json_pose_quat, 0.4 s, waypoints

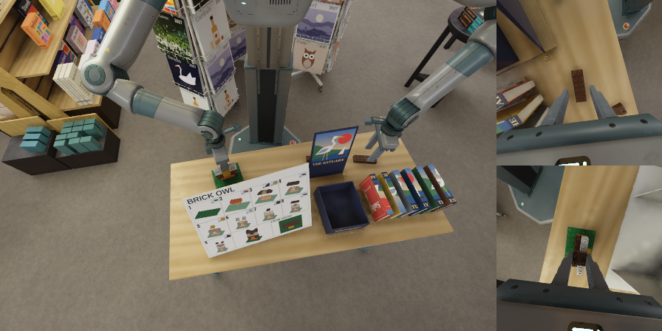R 455 -137 113, 0 0 -100, 90 43 0, 31. L 318 472 66, 0 0 -100, -100 -2 0, 52. Base. Camera 863 59 910, -46 -10 -88, -12 99 -5
{"right": {"position": [0.455, -0.137, 0.113], "rotation": [0.000, -0.536, -0.844, 0.001], "gripper": 0.031}, "left": {"position": [0.318, 0.472, 0.066], "rotation": [0.000, 0.713, -0.701, -0.001], "gripper": 0.052}, "base": [0.000, 0.000, 0.000]}

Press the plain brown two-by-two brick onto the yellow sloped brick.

{"right": {"position": [0.455, -0.138, 0.103], "rotation": [-0.003, -0.536, -0.844, 0.002], "gripper": 0.000}}
